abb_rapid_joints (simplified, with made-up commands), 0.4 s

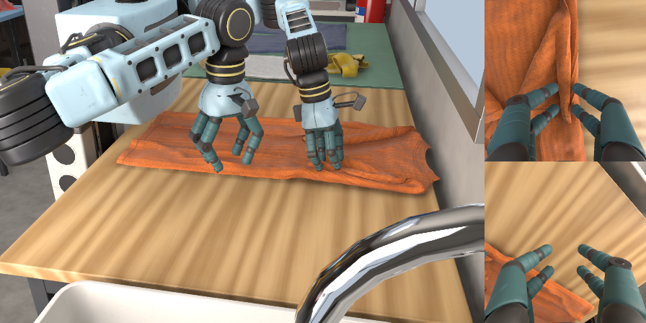R joints 108 84 -86 135 -73 104 12, 325 -292 970, 0 0 -100, -76 -65 0, 36, tips 19 -26 131, 19 26 131, -19 26 131, -19 -26 131. L joints 99 -4 -100 75 -93 78 -17, 490 -107 883, 26 -3 -97, -12 -99 0, 19, tips 18 17 131, 19 -18 131, -19 -17 131, -19 17 131. Torso joints 604. Base. Camera 498 -976 1335, -19 86 -47, 98 21 -1
T_ROB_R: MoveAbsJ [107.6,84.2,-85.9,134.6,-73.3,103.9,12.2], v10, fine, tool0;
T_ROB_R: g_MoveTo 35.7;
T_ROB_R: Set_thumb [18.7,-26.0,131.2];
T_ROB_R: Set_index [18.6,25.9,130.9];
T_ROB_R: Set_middle [-18.6,25.8,131.0];
T_ROB_R: Set_ring [-18.6,-25.8,131.2];
T_ROB_L: MoveAbsJ [99.4,-3.9,-99.8,75.1,-92.7,77.9,-17.0], v10, fine, tool0;
T_ROB_L: g_MoveTo 18.8;
T_ROB_L: Set_thumb [18.4,17.5,130.7];
T_ROB_L: Set_index [18.6,-17.5,130.9];
T_ROB_L: Set_middle [-18.6,-17.1,130.7];
T_ROB_L: Set_ring [-18.6,17.0,130.7];
Set_torso [603.7];
Set_base [0.0,0.0,0.0];

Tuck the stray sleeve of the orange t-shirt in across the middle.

T_ROB_R: g_MoveTo 35.8;
T_ROB_R: Set_index [18.6,26.5,130.9];
T_ROB_R: Set_middle [-18.6,25.9,131.0];
T_ROB_R: Set_ring [-18.6,-25.9,131.2];
T_ROB_L: MoveAbsJ [99.1,-3.4,-100.2,75.6,-93.1,77.5,-16.8], v20, fine, tool0;
T_ROB_L: g_MoveTo 7.3;
T_ROB_L: Set_thumb [18.4,10.9,129.3];
T_ROB_L: Set_index [18.6,-8.3,128.1];
T_ROB_L: Set_middle [-18.6,-7.4,127.5];
T_ROB_L: Set_ring [-18.6,7.3,127.5];
Set_base [0.1,0.0,0.0];
